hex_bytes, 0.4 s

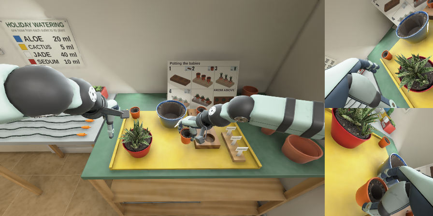R 105 454 360, 0 100 0, -65 0 76, 46, tips 12 10 105, 20 68 105, 5 69 105, -8 36 47. L -157 319 301, 0 100 0, 6 0 -100, 81, tips 13 11 103, 20 -89 104, 5 -89 105, -8 -34 55. Base. Camera 550, 0 64 76, 100 0 0

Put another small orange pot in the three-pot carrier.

4315718038008008009E08008008008008008008008008008008008008098027FE800800800000800800800800800800800800800800800800800800800
